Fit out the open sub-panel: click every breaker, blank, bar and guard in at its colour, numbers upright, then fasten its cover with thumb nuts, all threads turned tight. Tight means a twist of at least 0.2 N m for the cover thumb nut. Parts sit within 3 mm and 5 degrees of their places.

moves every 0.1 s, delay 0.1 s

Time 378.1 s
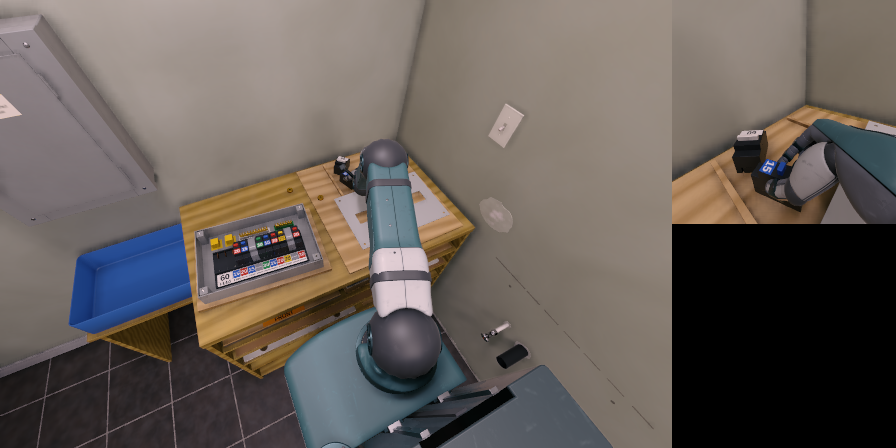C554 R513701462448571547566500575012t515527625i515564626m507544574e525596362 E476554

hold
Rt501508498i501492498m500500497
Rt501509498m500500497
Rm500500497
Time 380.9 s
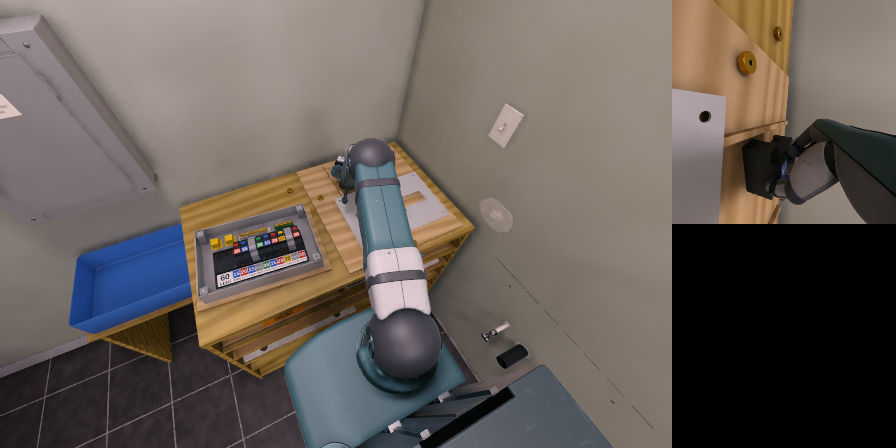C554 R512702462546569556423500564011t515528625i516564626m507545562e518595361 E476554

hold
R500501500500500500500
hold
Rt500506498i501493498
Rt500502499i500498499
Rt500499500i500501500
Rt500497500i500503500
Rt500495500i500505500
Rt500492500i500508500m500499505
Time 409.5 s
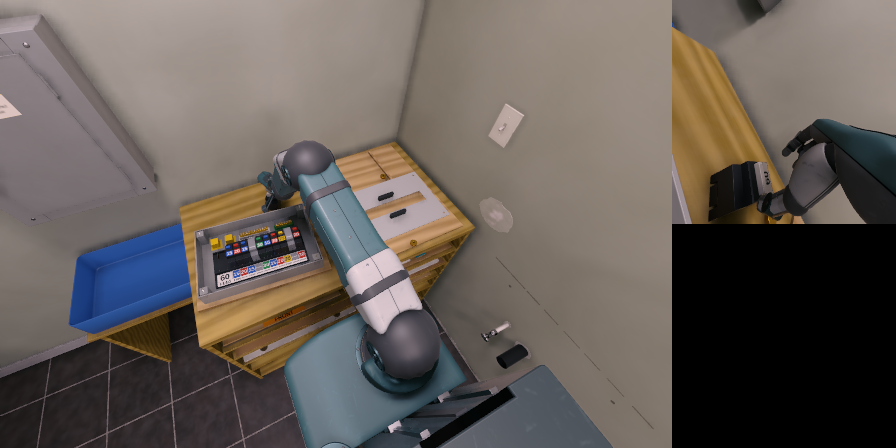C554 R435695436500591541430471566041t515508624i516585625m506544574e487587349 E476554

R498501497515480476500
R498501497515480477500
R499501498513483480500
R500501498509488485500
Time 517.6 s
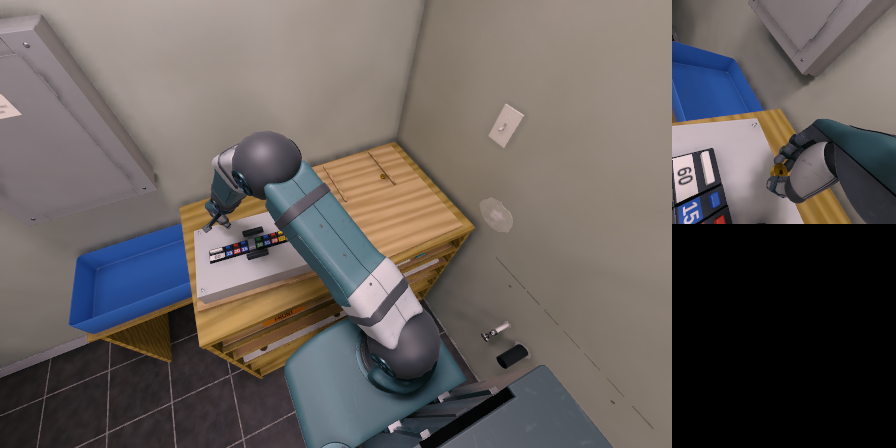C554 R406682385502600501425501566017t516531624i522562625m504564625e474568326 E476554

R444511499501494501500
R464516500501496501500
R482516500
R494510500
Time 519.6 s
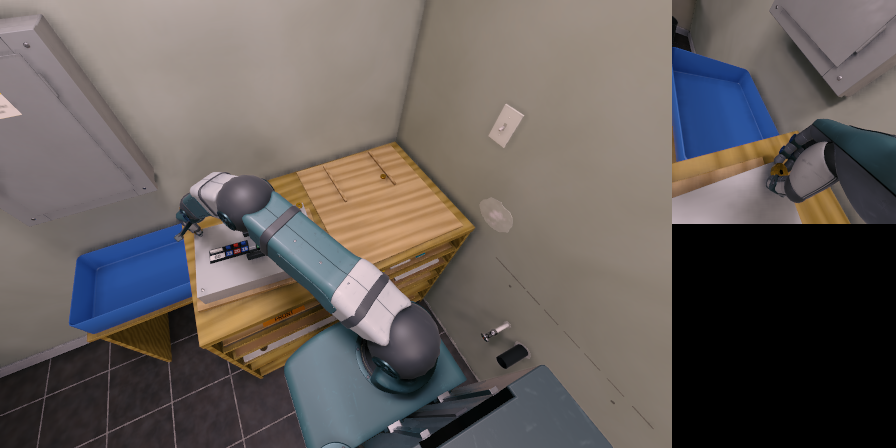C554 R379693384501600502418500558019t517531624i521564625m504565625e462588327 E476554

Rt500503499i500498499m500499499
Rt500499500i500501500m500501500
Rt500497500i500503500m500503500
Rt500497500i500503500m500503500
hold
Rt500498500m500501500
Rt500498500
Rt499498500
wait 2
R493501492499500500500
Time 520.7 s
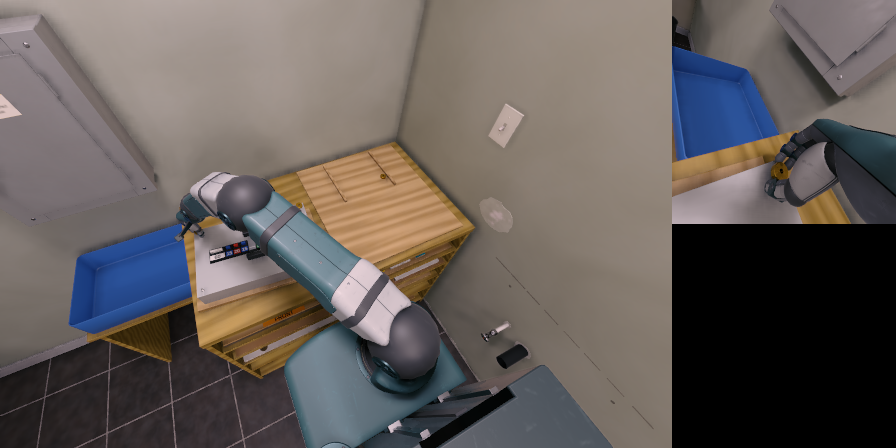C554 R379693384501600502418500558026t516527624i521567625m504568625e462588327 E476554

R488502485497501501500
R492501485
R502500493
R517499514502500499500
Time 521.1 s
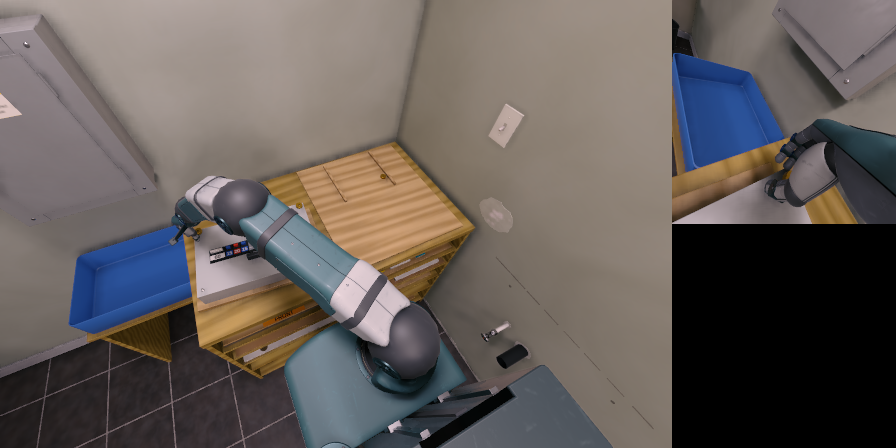C554 R376693380500600499419501558026t516526624i521567625m504568625e461589325 E476554

R526500533504500498500
R515501531503500498500m500496499
R497500516
R482500492498500501500
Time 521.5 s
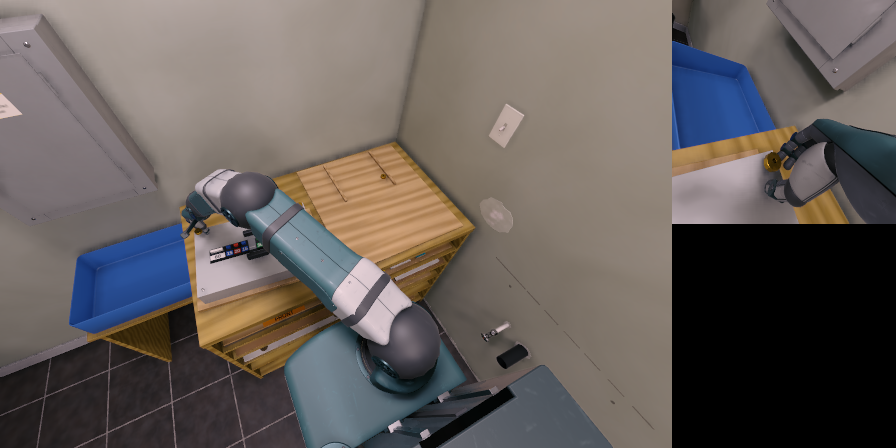C554 R383693387502600503419500558028t516526624i522570626m504569625e464589329 E476554

R478500475497500502500
R489500472497500502500
R502499481t503504500
R518500508501500499500
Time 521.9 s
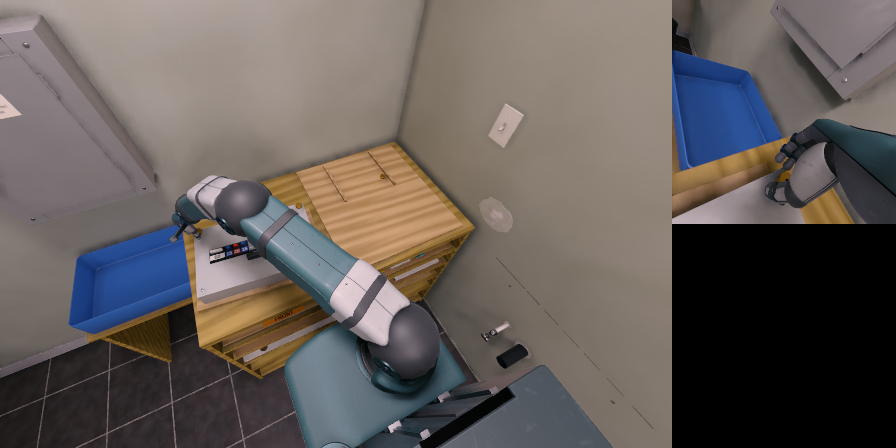C554 R376693381500600500419500558027t515525624i521567625m504567625e461590326 E476554

R526499531504500498500t500501500
R515501531
R496501515
R481500492498500501500
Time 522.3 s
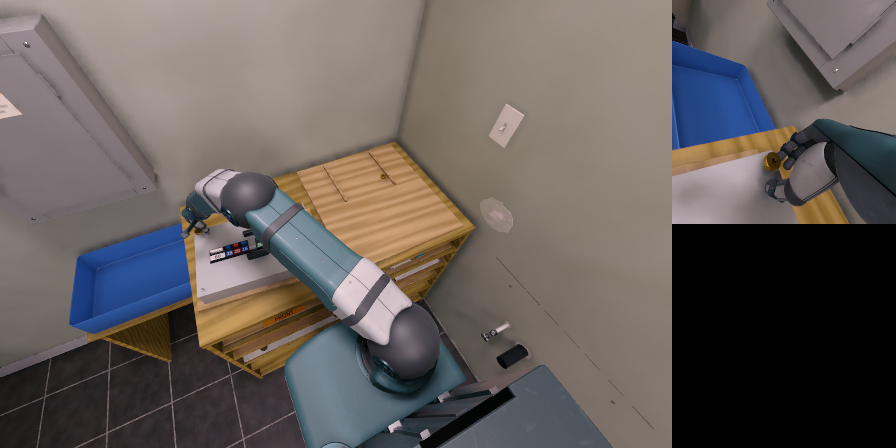C554 R382693388502600503419500558026t515527624i522569626m504568625e463589329 E476554

R478499475497500502500
R489499472497500502500
R502500481t504504499
R519501508502500499500t501501500
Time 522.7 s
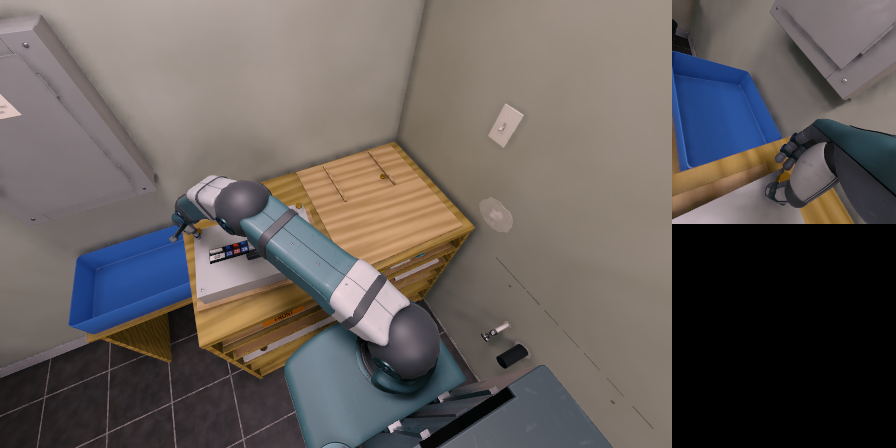C554 R376693381500600499419500558027t514525625i521567625m504567625e461590326 E476554

R526499531504500498500
R515500531
R496500515
R481500491498500501500
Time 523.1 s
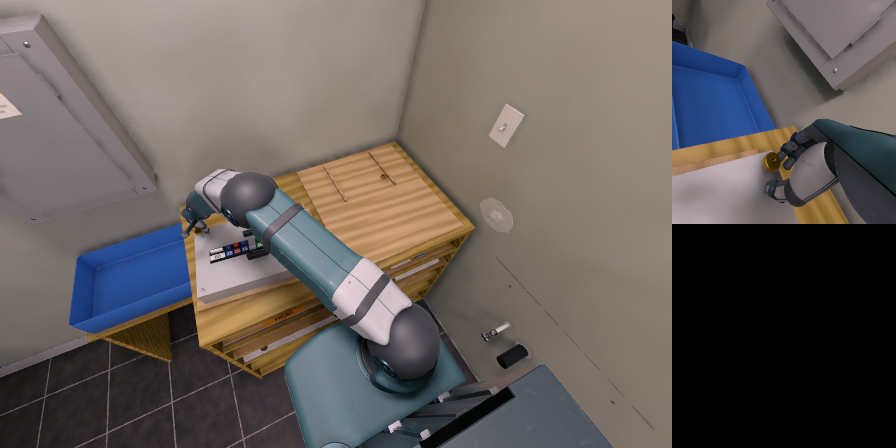C554 R382693388502600503419500558027t515526625i522569626m504568625e463589329 E476554

R478500475497500502500
R489500472497500502500
R502500481t504504499
R519500508502500499500t501502500
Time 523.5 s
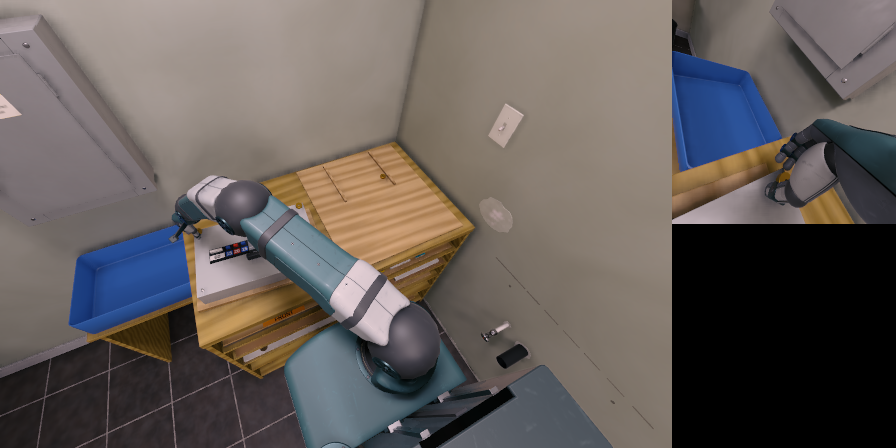C554 R376693381500600499419500558027t514525625i521567625m504567625e461590326 E476554

R526499531504500498500
R515501531
R496501515
R482500492498500501500
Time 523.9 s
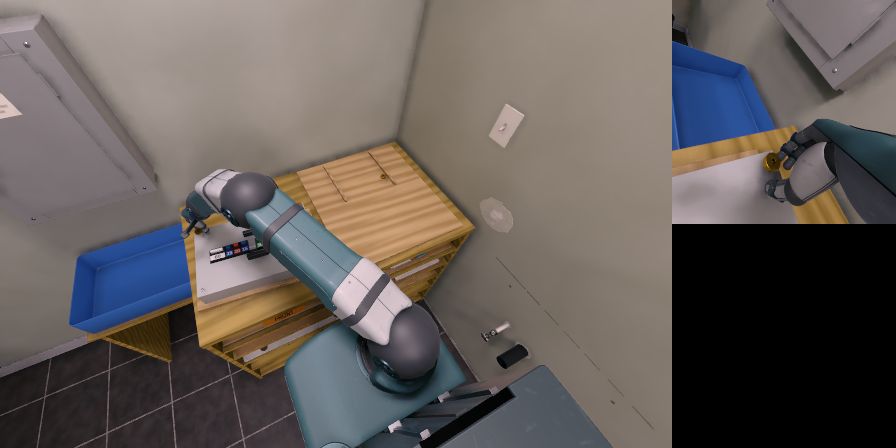C554 R382693388502600503419500558026t515527625i522569626m504568625e463589329 E476554

R478500475497500502500
R489500472497500502500t502501499
R502500481t504504499
R518500508502500499500
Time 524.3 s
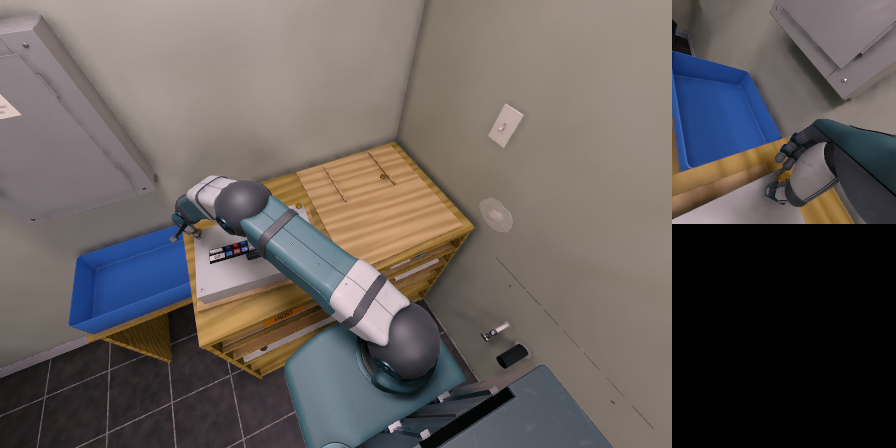C554 R376693381500600499419500558027t514525625i521567625m504567625e461590326 E476554

R526499531504500497500t501500500
R515500531t500499500
R496500515
R481500491498500501500
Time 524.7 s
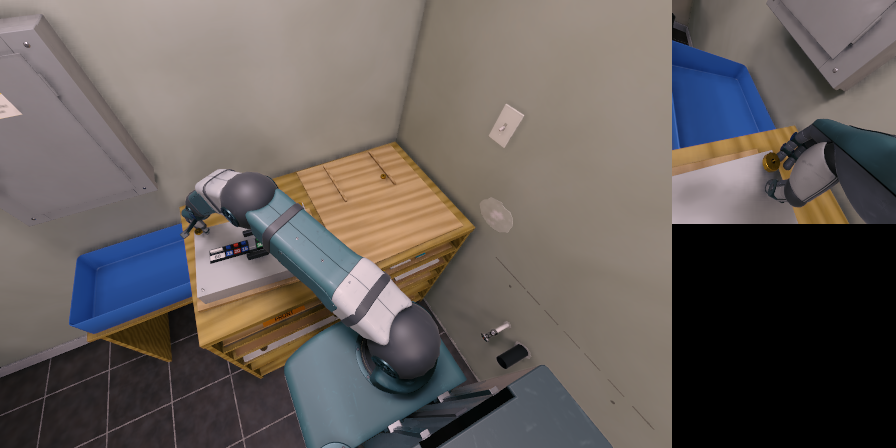C554 R382693388502600502419500558026t515527624i522569626m504568625e463589329 E476554

R478500475497500502500
R489500473498500503500
R502499481t503504500
R519500507501500499500
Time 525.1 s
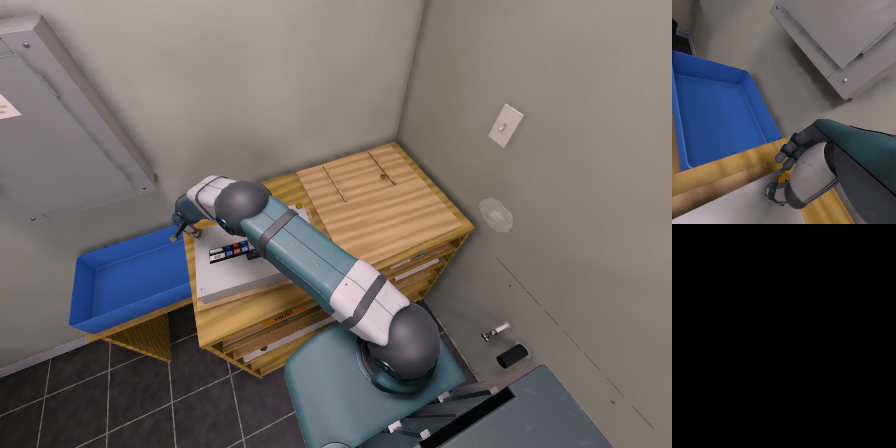C554 R376693381500600500419500558028t514525624i521567625m504567625e461590326 E476554

R526500531503500497500t500501500
R515501531
R498500518
R492500506
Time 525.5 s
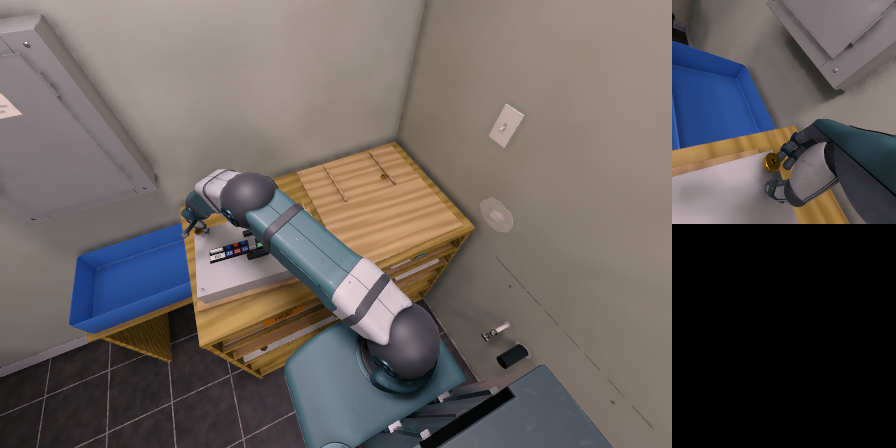C554 R382693388502600502419500558027t515527624i522569626m504568625e463589329 E476554

hold
hold
hold
R490500486499500501500
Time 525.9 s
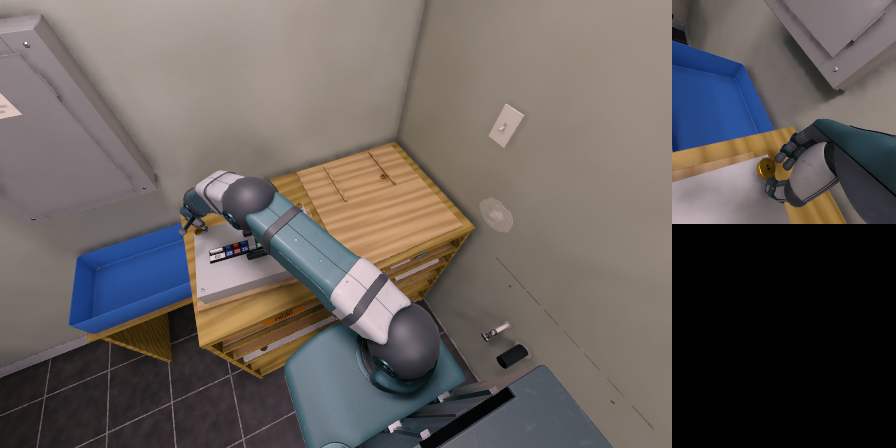C554 R380693390502600502419501558026t515527624i521567625m504567625e463592329 E476554

R481500472497500502500
R488499470497500502500
R501499480t504504500
R519500508501500499500
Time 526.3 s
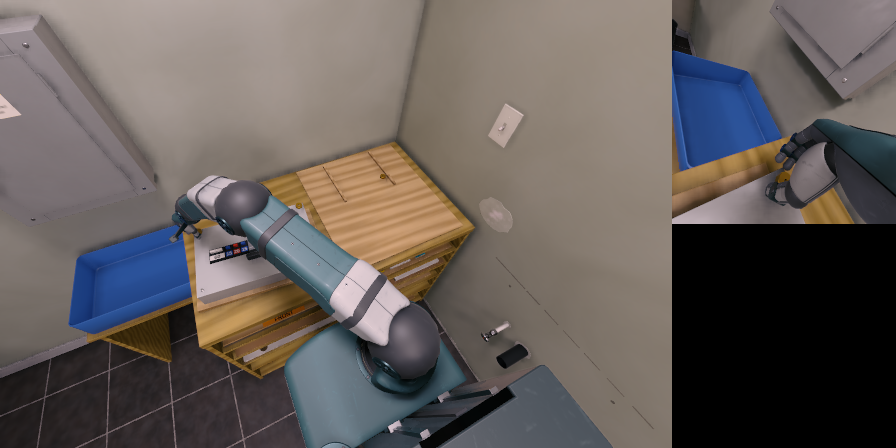C554 R376693381500600500419500558027t514525624i521567625m504567625e461590326 E476554

R526500531504500498500t501500500
R515501530
R496501515
R481500492498500501500
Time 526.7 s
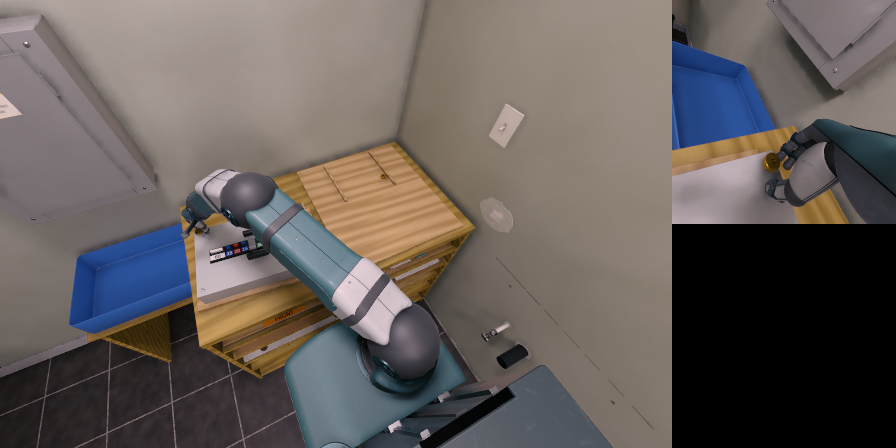C554 R382693388502600503419500558027t515526624i522569626m504568625e463589329 E476554

R478500476497500502500
R489500472497500502500
R502499481t503505500
R519500507501500499500t501502500
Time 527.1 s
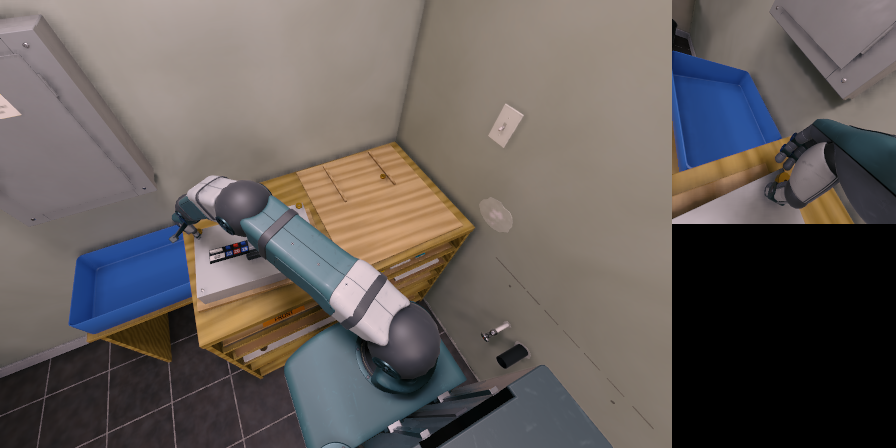C554 R376693381500600500419500558028t515525624i521567625m504567625e461590326 E476554

R526500531504500498500t500501500
R515501531
R496500515500500499500
R482500492498500501500
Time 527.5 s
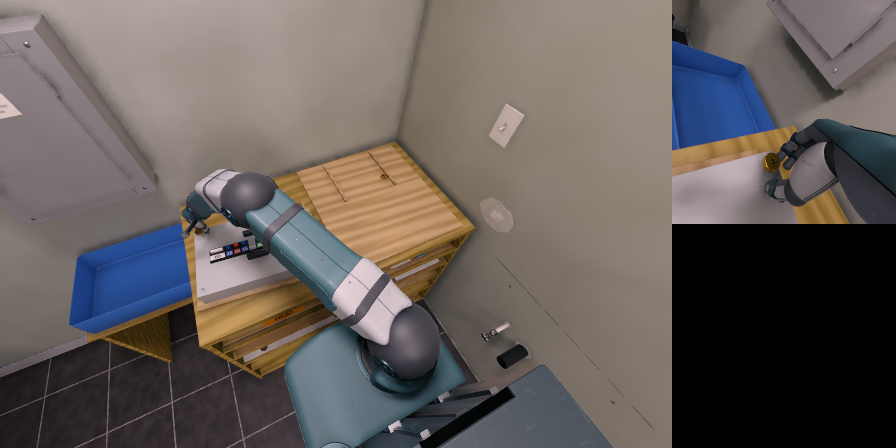C554 R382693388501600503419500558026t515527624i522569626m504568625e463589329 E476554

R478500475497500502500
R489500472t502501500
R502500481499500501500t504504500
R518500508501500499500t501501500
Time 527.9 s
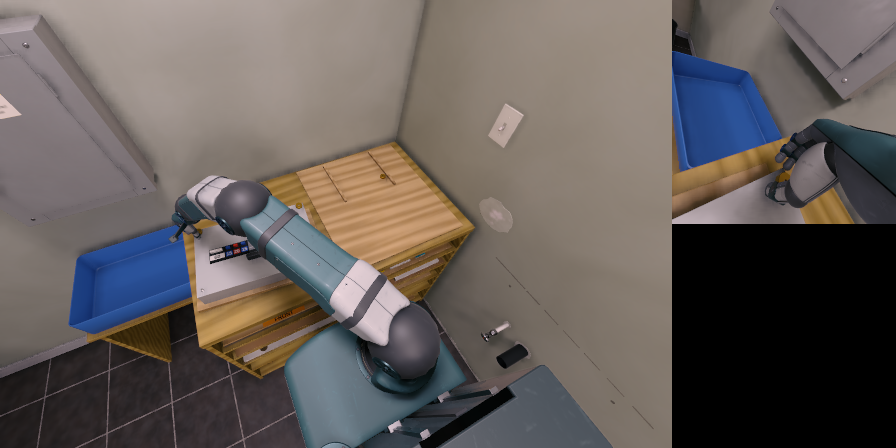C554 R376693381500600500419500558027t514525625i521567625m504567625e461590326 E476554

R526499531503500498500
R515500531503500498500
R497501515501500499500
R482500492498500501500
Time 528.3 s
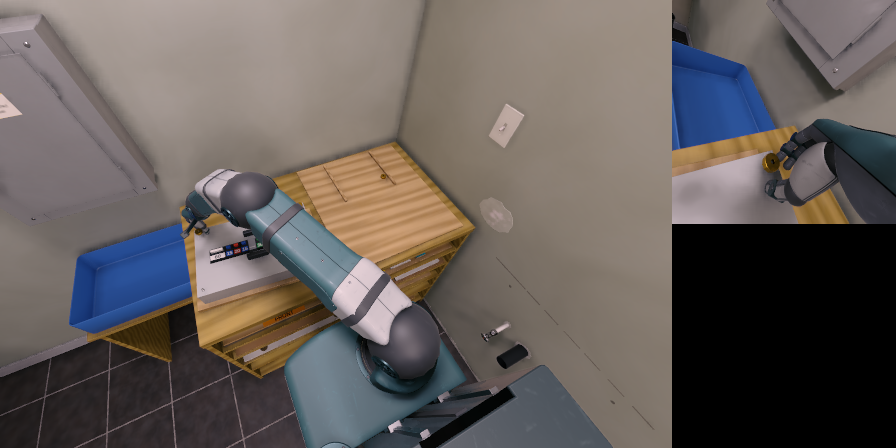C554 R382693388502600503419500558027t515526625i522568626m504568625e463589329 E476554

R478500475497500502500
R488500473497500502500
R502500481
R519500507502500499500
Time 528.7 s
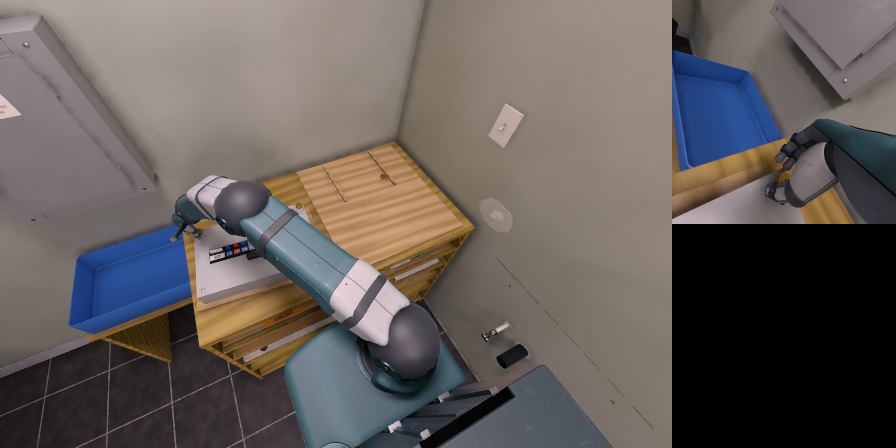C554 R376693382500600500418500558028t514524625i521567625m504567625e461590326 E476554

R526499530504500498500
R515500531
R496500516
R481500492498500501500
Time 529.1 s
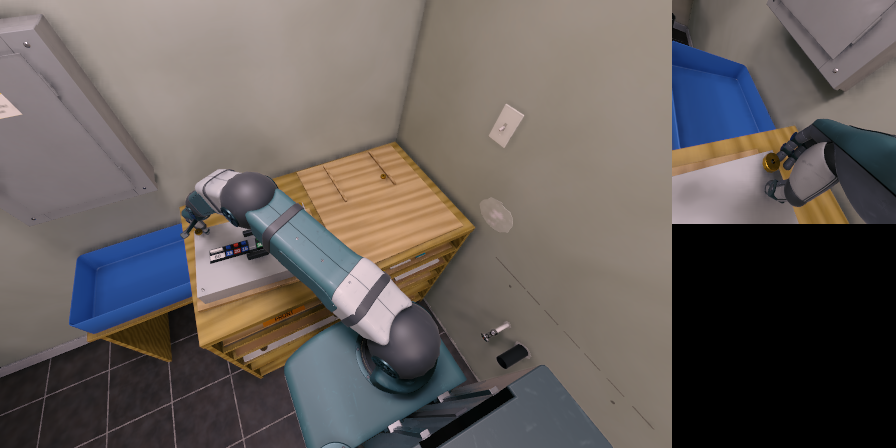C554 R383693387502600503419500558028t515526625i522570626m504568625e464589329 E476554

R478500475497500502500
R489500472498500502500
R502500481t503505499
R519500507501500499500t501501500
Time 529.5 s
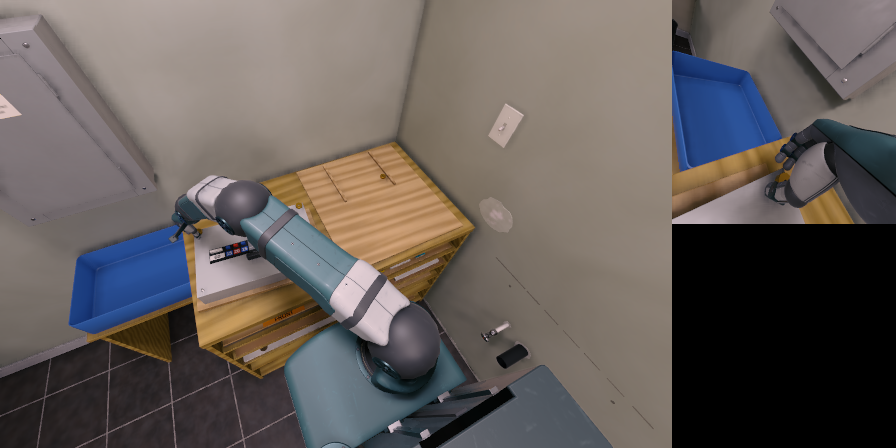C554 R376693381500600500419500558027t514525625i521567625m504567625e461590326 E476554

R526499531503500498500
R515501531502501498500
R496501515
R481500492499500501500
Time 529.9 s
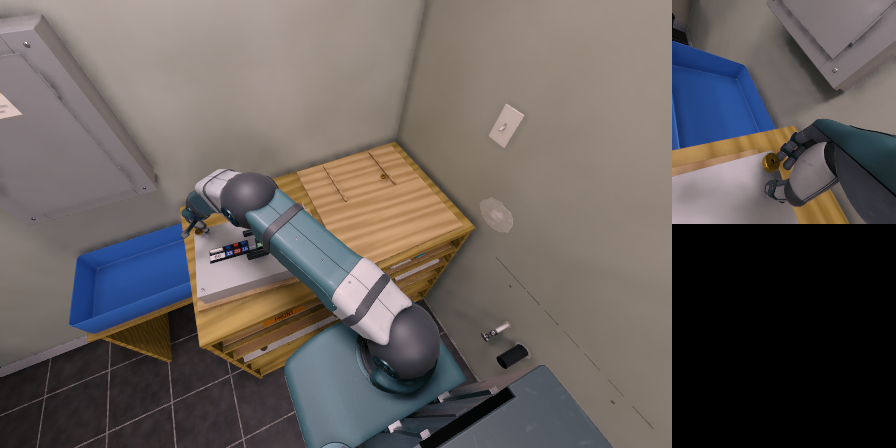C554 R382693388502600502419500559027t515526625i522569626m504568625e463589329 E476554

R477500476498500502500
R487499476498500502500
R497500485t504505499
R508500501
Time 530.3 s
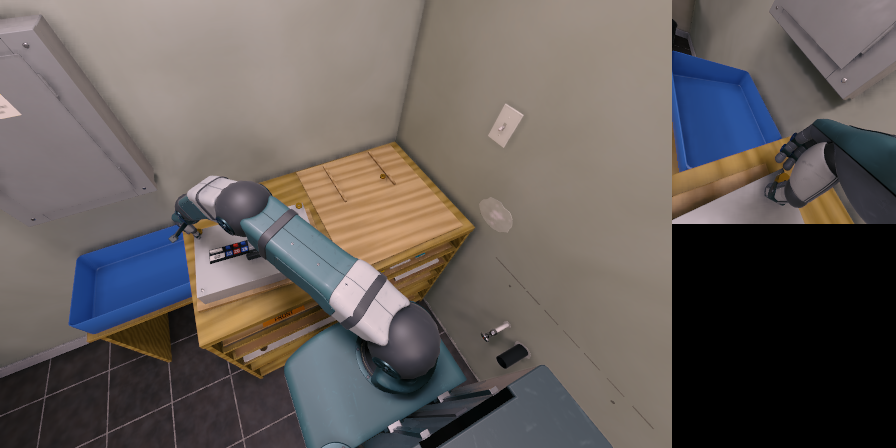C554 R375693382500600500419500558028t514525625i521567625m504567625e461591326 E476554

R512499512501500499500t500501500
R509500512501500499500
hold
hold
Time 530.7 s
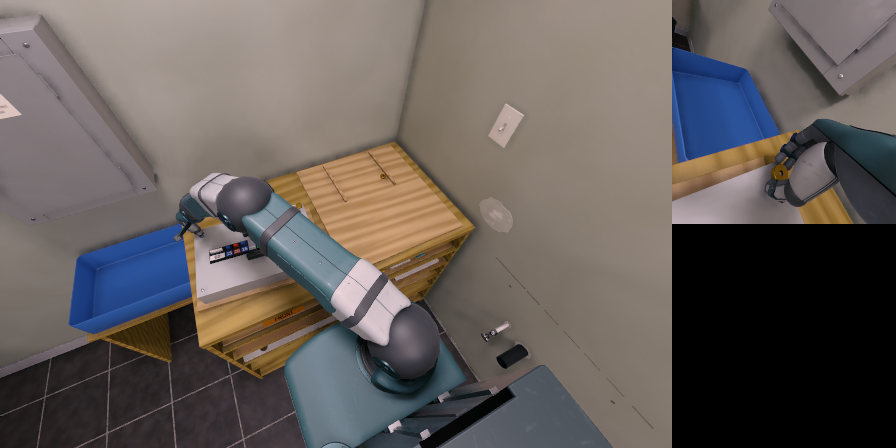C554 R379693384501600501419500558026t515527624i521567625m504567625e462589327 E476554

hold
R501491500t500495500i500505500m500505500
R504482502
R518474509501501500500
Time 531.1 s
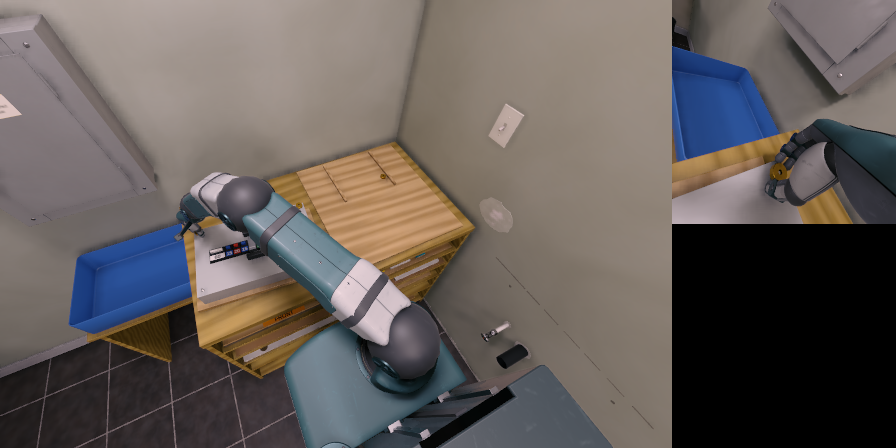C554 R379692384501600501419500558027t515526625i521568625m504568625e462588327 E476554

R535473518502503499500
R550482526503504499500
R559493529503505498500
R563501531503506498500
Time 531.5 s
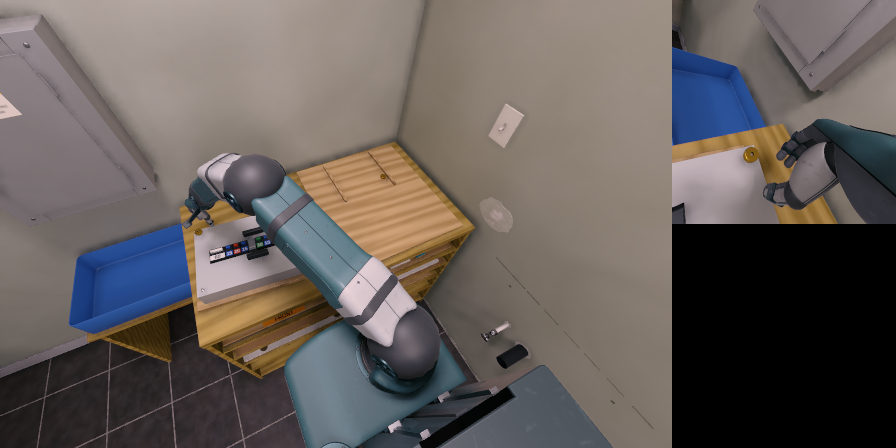C554 R389683390501600503421499561036t515522625i522572625m504572625e469577329 E476554

R563503532503506497500
R564504532503506497500
R564504533503507497500
R563504533503507497500
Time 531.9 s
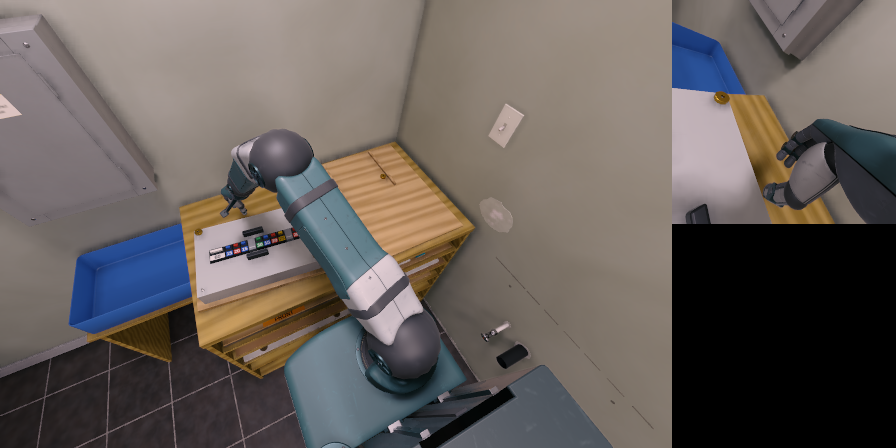C554 R415683403505600508426498567036t515522625i522572625m504572625e480570334 E476554

R564504533503507497500
R564504532503507497500
R564503532503508497500
R564504532502508497500
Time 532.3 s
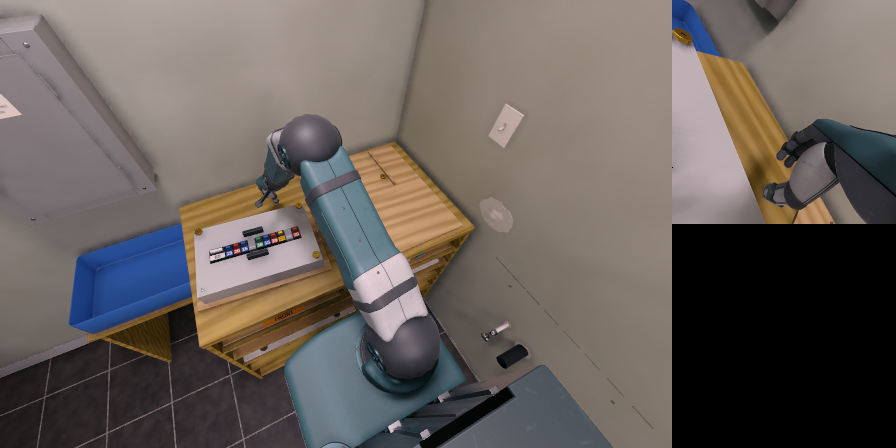C554 R441685416509599511433498574036t515522625i521572625m504572625e491568341 E476554

R564504533502507497500
R564504533503507496500
R564503532503507496500
R564503532502507496500
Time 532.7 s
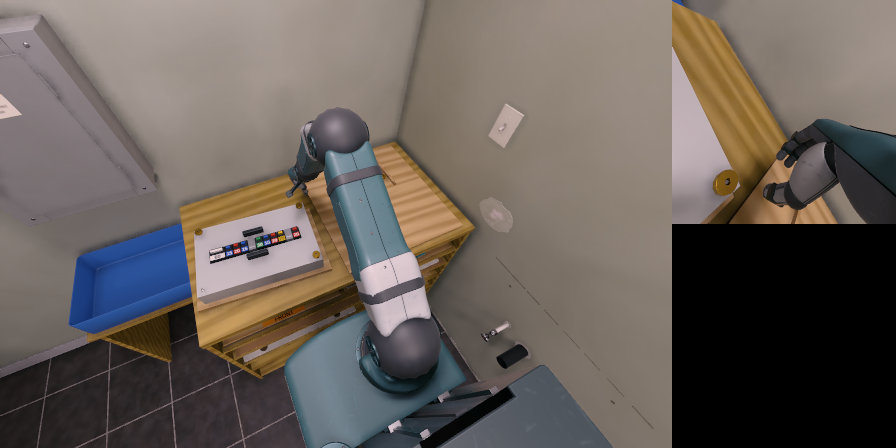C554 R471687431516598514443498582036t515522625i521572625m504572625e502570347 E476554

R564503532502507496500
R564505532502507496500
R564504532502507496500
R564504532502506496500
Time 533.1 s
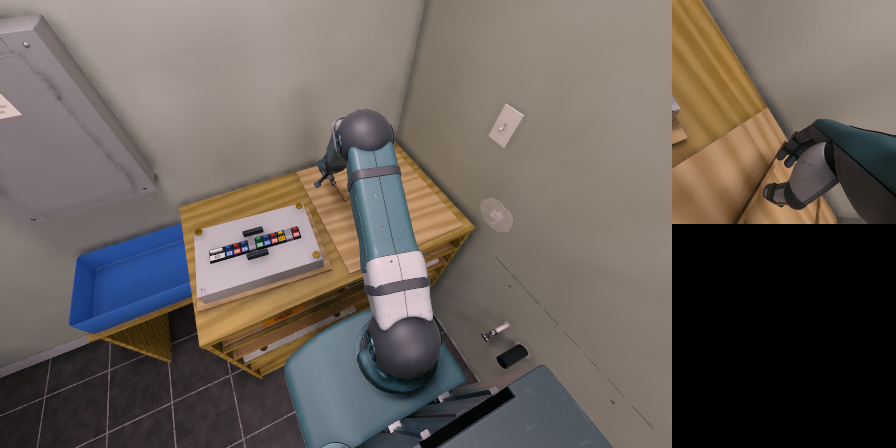C554 R497688445522596514451498587036t515522625i521572625m504572625e514574353 E476554

R564503532502506496500
R564504531502506496500
R563504531501505496500
R563507532501504495500
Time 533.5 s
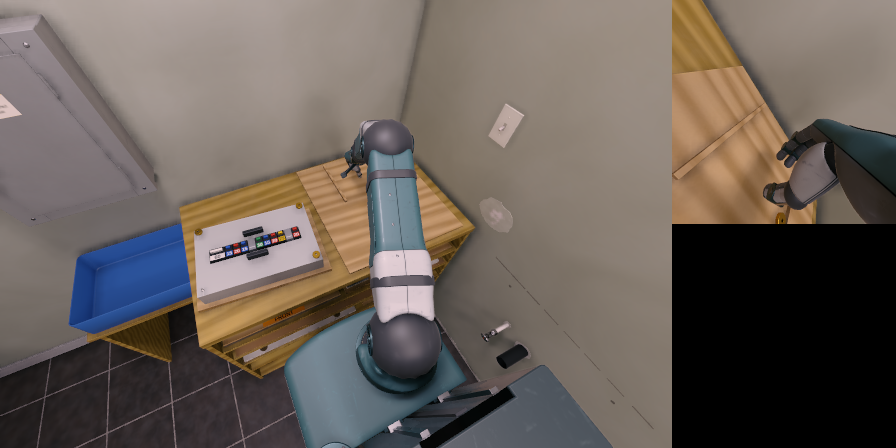C554 R524690458529595514459499591036t515522625i521572625m504572625e525583358 E476554

R561511531502504496500
R553523526502504497500
R541532520501503497500
R524532511
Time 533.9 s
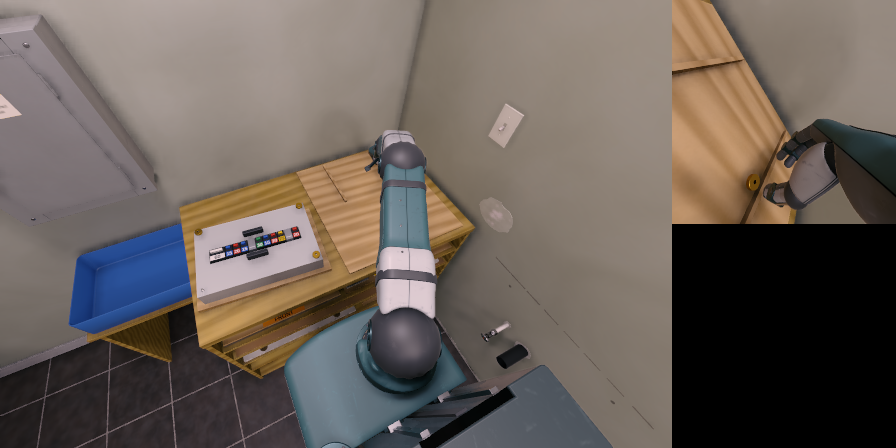C554 R548695471535593513465500594036t515522625i521572625m504572625e536601362 E476554

R509524505
R501512501
hold
hold
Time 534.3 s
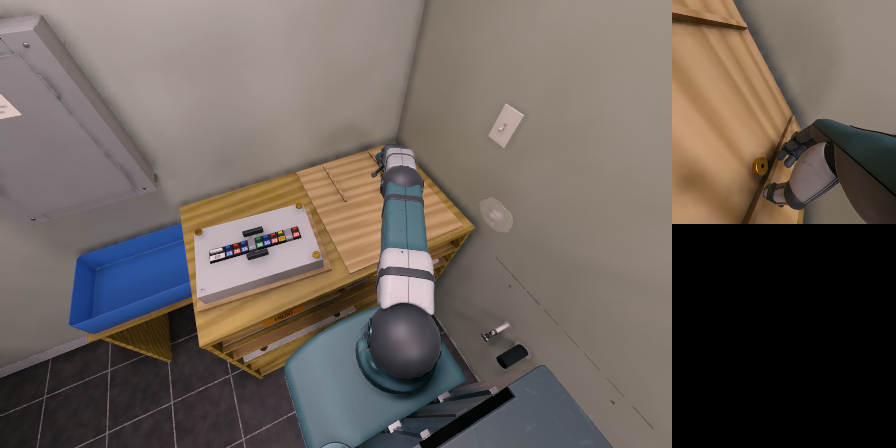C554 R555705474536592512466501594036t515522625i521572625m504572625e538615363 E476554

hold
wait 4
R494506499500499500500
R489512498500498500500
R490515498
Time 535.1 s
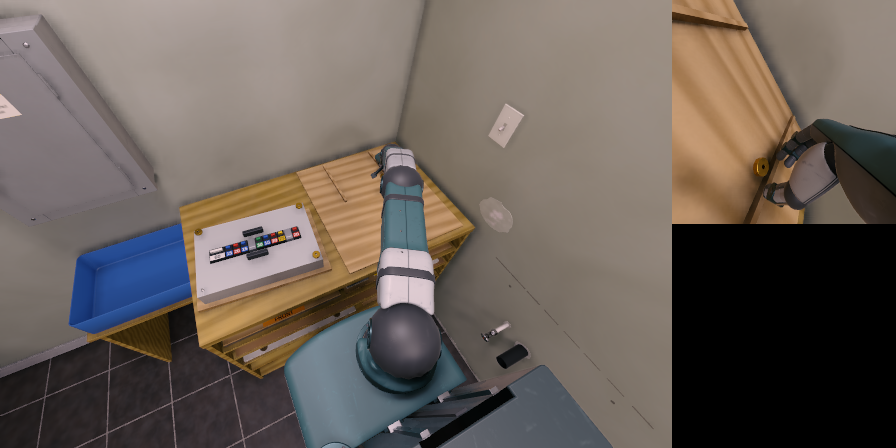C554 R554706474536592513466500594036t515522625i521572625m504572625e538615364 E476554

R496514500
R499509500
hold
Rt500507500i500496500m500495500
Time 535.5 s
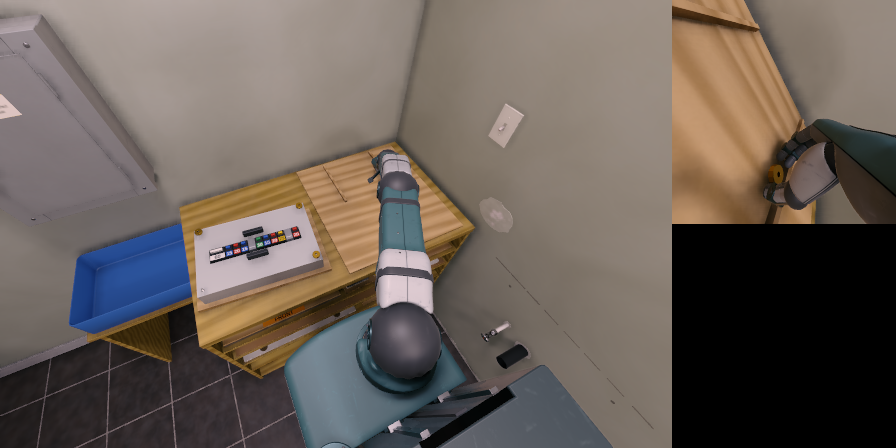C554 R551711474536592514465500594035t515522625i521572625m504572625e537619364 E476554

hold
Rt500507500i500496500m500495500
Rt500506500i500495500m500495500
Rt500505500i500495500m500495500
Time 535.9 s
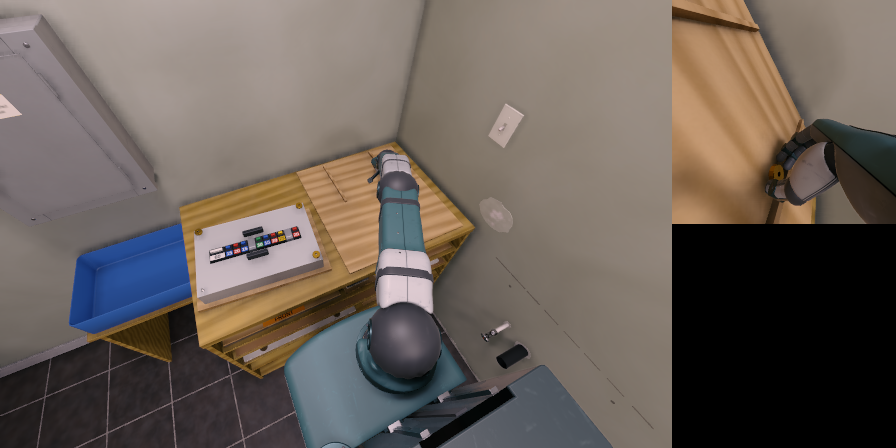C554 R551711474536592514465499594026t515527625i521570625m504568625e537619364 E476554

Rt500505500i500495500m500495500
Rt500500499i500494500m501500500
Ri500494500m500501500
Rt500500499i500494499
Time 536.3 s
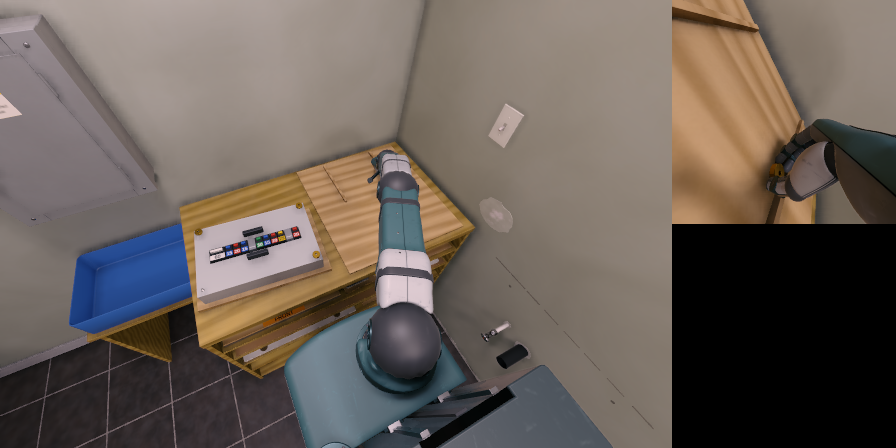C554 R551711474536592514465499594020t515530625i521566626m504565626e537619364 E476554

Rt500506499i500497499m500497499
Rt501512498i500494498m500495499
Rt501518495i500491497m500494498
Ri500490497
